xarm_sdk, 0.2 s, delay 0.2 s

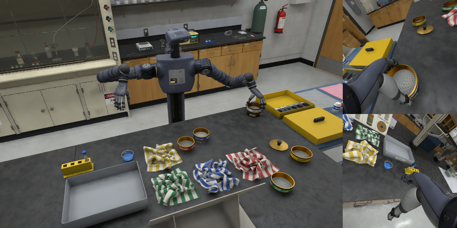R 440 -369 223, 0 0 -100, 96 -28 0, 96, tips 15 -12 123, 21 106 124, 4 106 125, -13 107 122, -28 104 102. L 360 539 64, 18 -19 -97, -72 -69 1, 96, tips 15 12 123, 21 -103 124, 4 -103 125, -12 -99 122, -28 -97 106. Base. Camera 1709 -149 899, -85 5 -52, 9 99 -5
right.set_servo_cartesian([439.6, -369.5, 222.7, 180.0, -0.2, 74.0])
right.set_gripper_position(850)
right.move_thumb(14.9, -12.0, 123.1)
right.move_index(21.1, 105.7, 124.2)
right.move_middle(3.9, 106.3, 125.3)
right.move_ring(-12.5, 106.7, 121.6)
right.move_little(-28.2, 104.4, 102.2)
left.set_servo_cartesian([359.6, 539.1, 63.5, 179.6, -15.2, -46.0])
left.set_gripper_position(850)
left.move_thumb(14.6, 12.5, 122.8)
left.move_index(21.5, -102.7, 124.4)
left.move_middle(4.2, -102.9, 125.4)
left.move_ring(-12.4, -98.6, 122.3)
left.move_little(-28.3, -97.0, 106.2)
base.move(0.0, 0.0, 0.0)

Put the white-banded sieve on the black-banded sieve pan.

right.set_servo_cartesian([439.7, -369.4, 222.5, 180.0, -0.2, 74.0])
left.set_servo_cartesian([359.4, 539.2, 61.5, 179.6, -15.2, -46.0])
left.set_gripper_position(756)
left.move_thumb(15.1, -24.0, 126.8)
left.move_index(20.3, -82.2, 127.6)
left.move_middle(4.4, -89.4, 126.3)
left.move_ring(-11.9, -93.2, 122.8)
left.move_little(-28.2, -97.1, 106.4)
